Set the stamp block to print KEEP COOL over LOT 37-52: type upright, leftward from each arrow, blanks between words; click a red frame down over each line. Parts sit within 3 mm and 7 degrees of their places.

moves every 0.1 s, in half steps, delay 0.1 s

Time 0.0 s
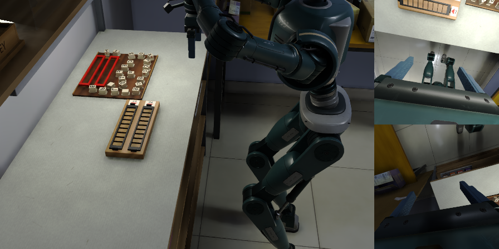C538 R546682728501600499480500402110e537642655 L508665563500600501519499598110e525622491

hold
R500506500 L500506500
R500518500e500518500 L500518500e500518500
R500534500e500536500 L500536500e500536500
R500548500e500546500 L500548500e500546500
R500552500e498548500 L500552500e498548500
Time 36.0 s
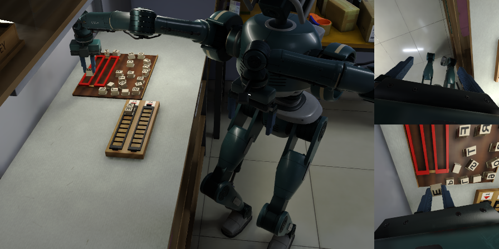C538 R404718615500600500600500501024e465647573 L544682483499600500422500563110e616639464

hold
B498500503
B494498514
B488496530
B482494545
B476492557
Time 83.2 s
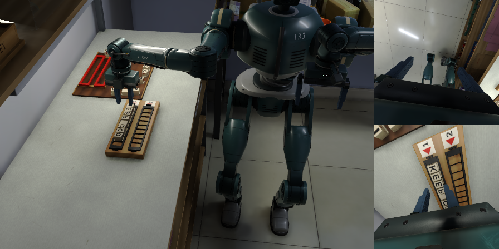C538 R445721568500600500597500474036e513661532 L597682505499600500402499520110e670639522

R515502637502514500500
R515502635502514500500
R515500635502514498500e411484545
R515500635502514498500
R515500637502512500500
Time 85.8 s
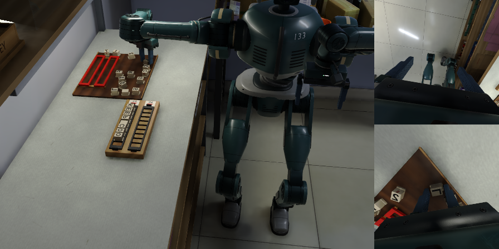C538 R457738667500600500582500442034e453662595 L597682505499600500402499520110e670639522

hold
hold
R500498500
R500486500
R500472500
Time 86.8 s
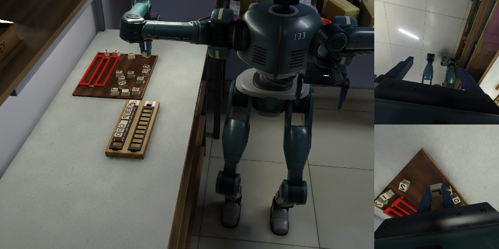C538 R456725664500600500582500442024e454660591 L597682505499600500402500520110e670639522

R487464400500490500500e538486401
R484482381500490500500
R485494376498488500500
R484500373498488500500
R484502373498488500500
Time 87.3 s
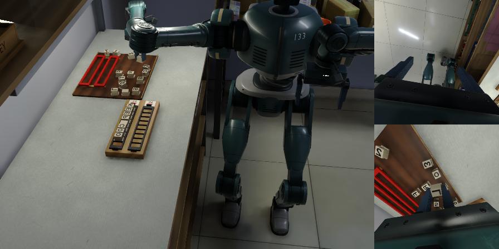C538 R453718636500600501587501451024e466657565 L597682505499600500402500520110e670639522

R484500371498488500500
R486498372498488500500
R486498372498488500500
R484500373498488500500
R484500373500488500500
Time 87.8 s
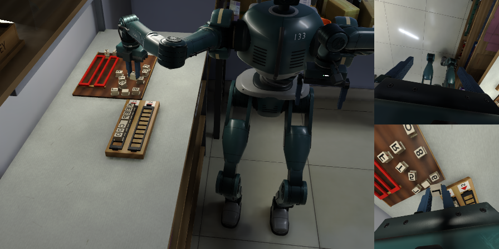C538 R449718602500600500592500461024e489658542 L597682505499600500402500520110e670639522

R484500371500488500500
R486500372498486500500
R486498374498486500500
R486498374498488500500
R486500374498488500500
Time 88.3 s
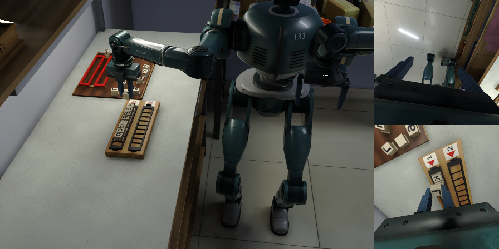C538 R446718569500600501596500472024e510662533 L597682505499600500402500520110e670639522

R484500373500488500500
R485500376500488500500
R487506380498488502500
R487514390498490502500
R488524417498492500500
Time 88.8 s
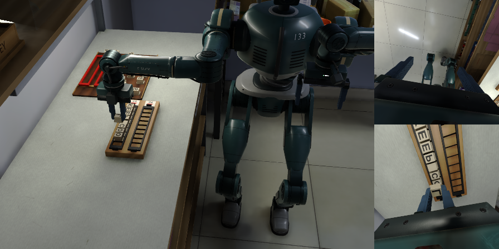C538 R442720536500600501598500482024e517665531 L597682505499600500402499520110e670639522

R491532448498494500500
R494534477
R497528493
R498516502
R500506502
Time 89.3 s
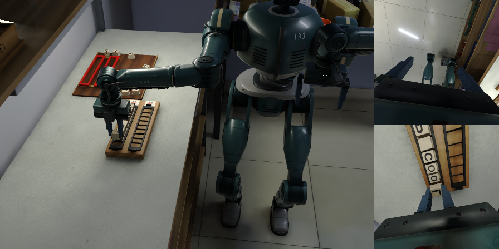C538 R441727526500600500599500486024e515669531 L597682505499600500402499520110e670639522

hold
hold
R500514498
R500528498
R500530498
R498520500
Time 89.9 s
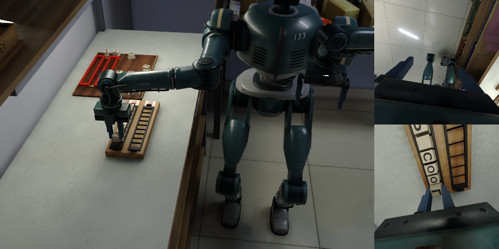C538 R441730525500600500599500486024e515671531 L597682505499600500402499520110e670639522

R498516500
R500514500
hold
hold
R500502500500500500511
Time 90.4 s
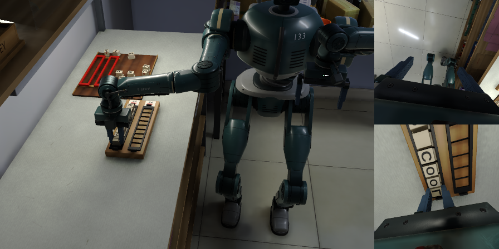C538 R441734525500600500599500486024e515673531 L597682505499600500402499520110e670639522

hold
hold
hold
R500496500
R500486500
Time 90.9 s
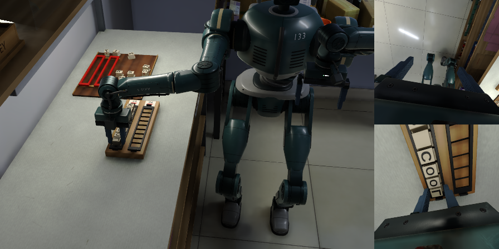C538 R441735525500600500599500486035e515673531 L597682505499600500402499520110e670639522

R500472500
R500460500
R499454504
R497458518
R496470536502498500500
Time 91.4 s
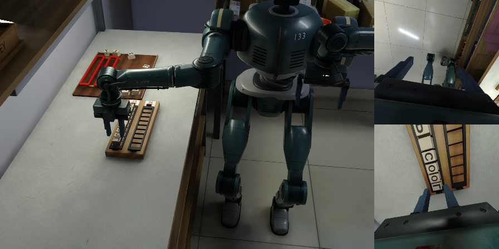C538 R440726526500600500599500486035e515669531 L597682505499600500402499520110e670639522

R488480567502496500500
R485486595500494500500
R482494613500494500500
R481498619500492500500
R481500622500492500500e451486516
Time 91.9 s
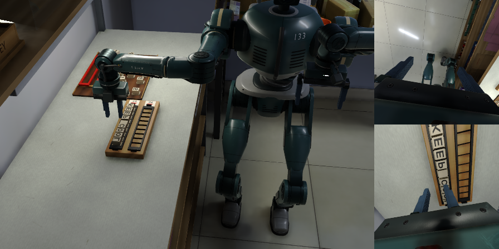C538 R437722548500600500600500490035e512666532 L597682505499600500402499520110e670639522

R481500622500492500500e446486519
R481502622502492500500e437490525
R481500622502492500500
R481500622502492500500
R481502621502492500500
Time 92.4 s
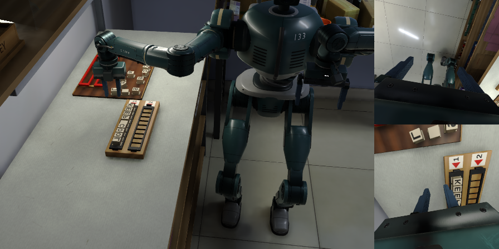C538 R432721581500600500600500498035e496663538 L597682505499600500402499520110e670639522

R482514617502494500500
R483526607500494500500
R488544579500494500500
R491554551
R496538524
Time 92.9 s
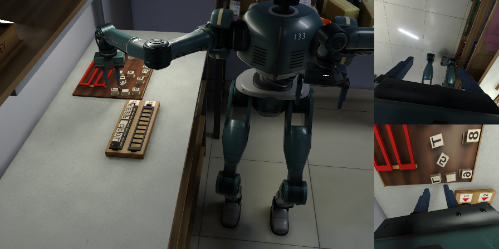C538 R428728607500600500600500503035e477663550 L597682505499600500402499520110e670639522

hold
hold
hold
R500510500
R502520502500498500500
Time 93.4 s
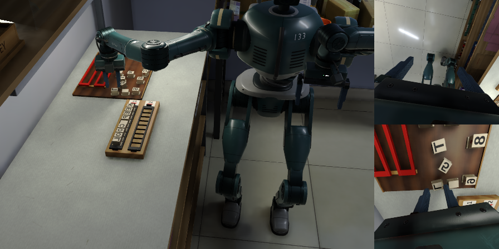C538 R427732609500600500600500503035e475665552 L597682505499600500402499520110e670639522

R502526502
R502528500
R500522500
R500512500500500500477
R500504500
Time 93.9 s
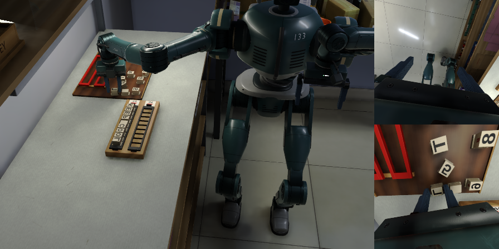C538 R428738609500600500600500504034e474668552 L597682505499600500402499520110e670639522

hold
hold
R500498500
R500488500
R500472500
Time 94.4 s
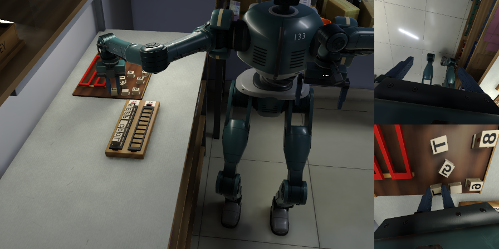C538 R428738609500600500600500504024e474668552 L597682505499600500402499520110e670639522

R500458498
R500448498500498500500
R507440495500488500500
R512436488500472500500
R522448478500448500500
